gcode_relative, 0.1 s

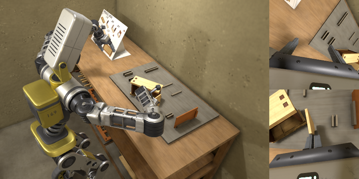R 475 -245 89, 59 3 -81, 5 -100 0, 5. L 517 276 207, 38 -15 -91, 27 -93 27, 99. Base. Camera -267 -839 1014, 52 55 -65, 75 -66 5

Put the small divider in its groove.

T1 G91 G1 X-6.0 Y18.5 Z-2.4 A0.4 B-0.2 C2.3 S0.0
